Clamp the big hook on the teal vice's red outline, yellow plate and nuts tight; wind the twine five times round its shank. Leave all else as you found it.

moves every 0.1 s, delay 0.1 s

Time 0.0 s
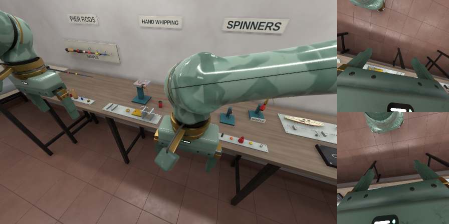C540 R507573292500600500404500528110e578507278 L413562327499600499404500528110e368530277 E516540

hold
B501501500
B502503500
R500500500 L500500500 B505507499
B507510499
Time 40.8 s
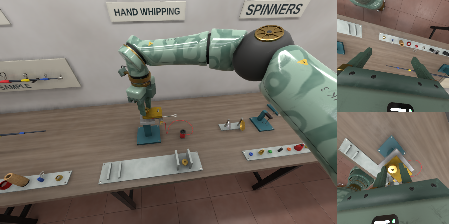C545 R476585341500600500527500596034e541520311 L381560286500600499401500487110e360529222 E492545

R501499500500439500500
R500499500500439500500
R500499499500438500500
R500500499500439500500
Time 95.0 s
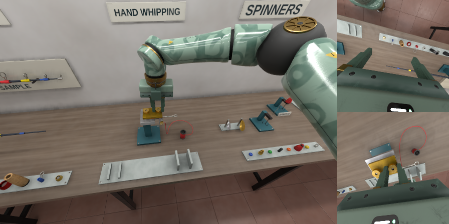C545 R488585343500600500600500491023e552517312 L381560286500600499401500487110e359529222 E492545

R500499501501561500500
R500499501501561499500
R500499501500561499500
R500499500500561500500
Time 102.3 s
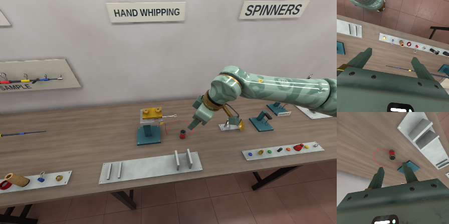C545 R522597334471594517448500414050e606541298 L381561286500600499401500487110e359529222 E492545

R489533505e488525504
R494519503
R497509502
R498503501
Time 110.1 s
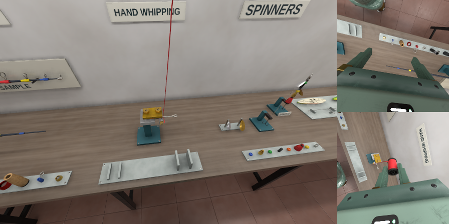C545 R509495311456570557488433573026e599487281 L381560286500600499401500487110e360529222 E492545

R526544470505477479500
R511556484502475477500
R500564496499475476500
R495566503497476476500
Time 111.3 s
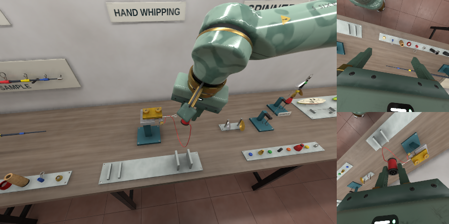C545 R512567316492597525404486522026e590503300 L381561286500600499401499487110e360529222 E492545

R512554529505479491500
R519549533508477494500
R523545538509476496500
R523539543507477499500
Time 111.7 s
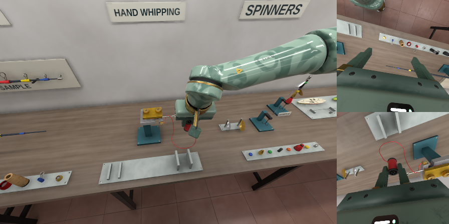C545 R517590328496596529400498491026e587513305 L381561286500600499401500487110e360529222 E492545

R522535548504479500500
R521532551502481501500
R519531551502482501500
R515532542502487501500
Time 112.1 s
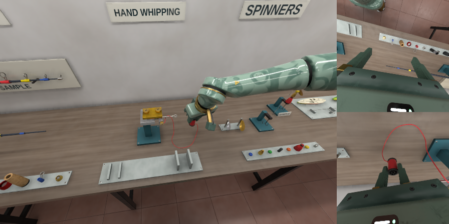C545 R526605348487594530408500461026e594523305 L381561286500600499401500487110e359529222 E492545

R510532531502492500500
R505527518
R502519509
R500513505
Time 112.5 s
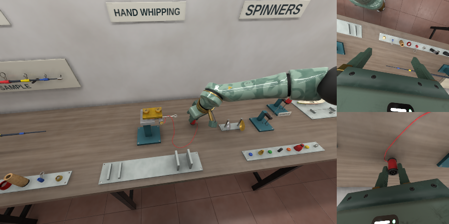C545 R529618359484594530413500451026e592532306 L381561286500600499401500487110e360529221 E492545

R500509502
R500504501
hold
hold
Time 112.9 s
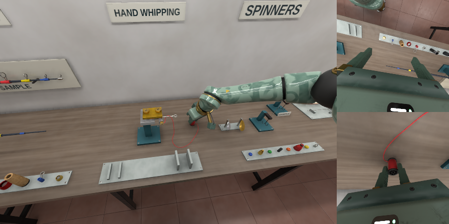C545 R529621360484594530413500451026e591535307 L381561286500600499401500487110e360529222 E492545

hold
hold
R500500500
hold
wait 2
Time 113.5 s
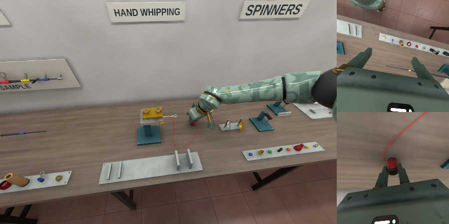C545 R529621360484594530413500451026e591535307 L381561286500600499401500487110e360529222 E492545

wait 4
R500500500500500500524
hold
hold
hold
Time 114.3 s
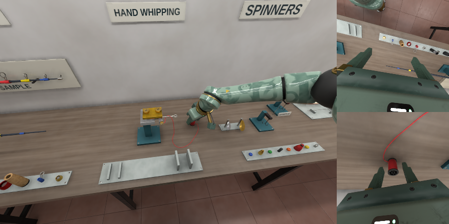C545 R529621360484594530413500451050e591535307 L381561286500600499401500487110e360529222 E492545

hold
R501499500494508499500
R502499500485521496500
R502498499479530494500
R501497498477532494500
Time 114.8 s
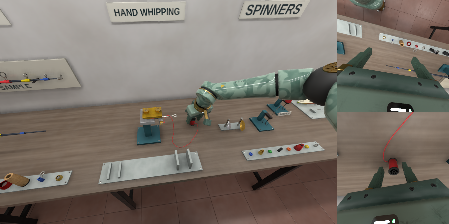C545 R530621360492598519405498470050e587535309 L381560286500600499401499487110e359529222 E492545

R501494498482539497500
R500491499491549499500
R500491499498556499500
R500493499500558499500
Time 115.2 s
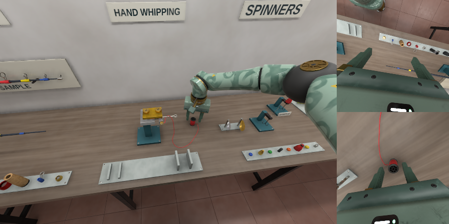C545 R530619359499600499405500533050e577535312 L381561286500600499401499487110e359529222 E492545

R501496500500558500500
R501499500501558500500
R500500500500558500500
R500500500500559500500
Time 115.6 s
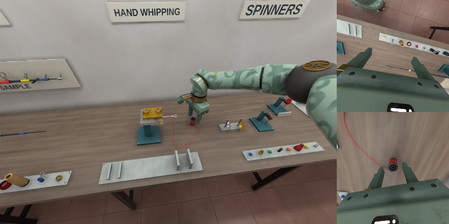C545 R530617359500600500463500593050e578535312 L381561286500600499401500487110e359529222 E492545

R500499500500558500500
R501500499500558500500
R500500499500558500500
R500499499500558499500
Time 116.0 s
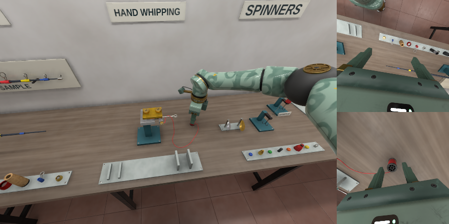C545 R530617359499600500546501589050e579537312 L381561286500600499401500487110e360529222 E492545

R500499500500559499500
R500500500500558500500
R500500499500558500500
R500499499500559500500
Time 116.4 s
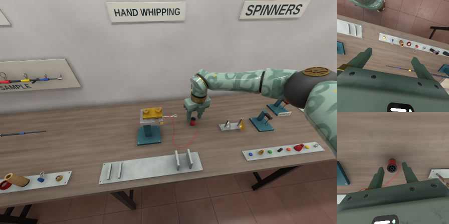C545 R530617359499600500597501524050e580539312 L381561286500600499401500487110e360529222 E492545

R500499500500559500500
R500500500500558500500
R501501500500558499500e500502500
R500501499500559499500
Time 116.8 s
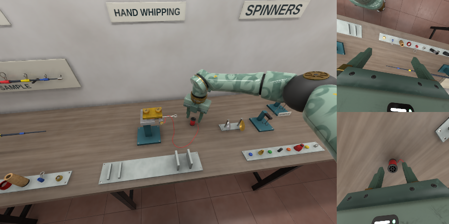C545 R530617359499600500581501442050e581541311 L381561286500600499401500487110e360529222 E492545

R500503499500559500500
R500504499500559500500
R501506500500558500500
R500506500500558500500
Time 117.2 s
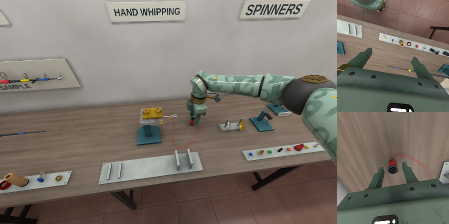C545 R530619359500600500508500400050e581543311 L381560286500600499401500487110e359529222 E492545

R500505499500554500500
R500504499500547500500
R500503500500532500500
R500501500500514500500
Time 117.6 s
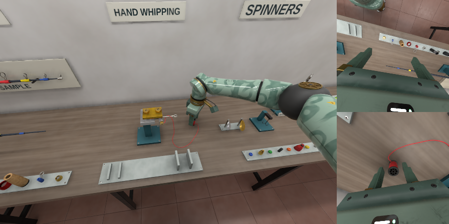C545 R530621359499600500439500420050e581547310 L381560286500600499401500487110e360529222 E492545

hold
R500499499500500500500
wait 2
R500500500500500500490
R500501500
